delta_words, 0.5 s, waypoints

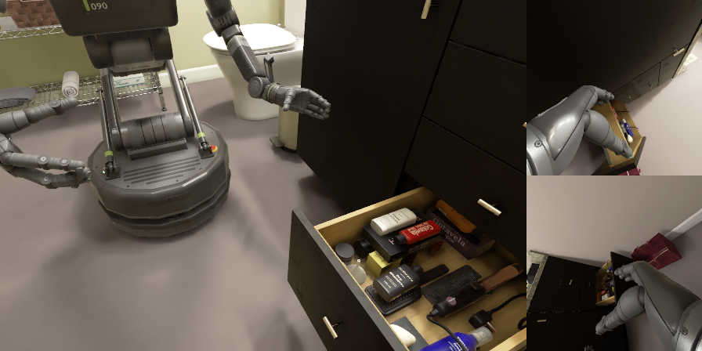R -281 238 390, 93 1 37, 32 43 -84, 96, tips 15 -12 123, 21 106 124, 4 106 125, -13 107 122, -28 104 102. L 116 404 795, 11 -5 -99, -99 -3 -11, 96, tips 15 12 123, 21 -106 124, 4 -106 125, -13 -107 122, -28 -104 102. Camera 920, -1 63 77, 100 1 0

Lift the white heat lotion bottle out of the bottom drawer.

R left 1 down 12 tipaway 0 L down 14 tipaway 0
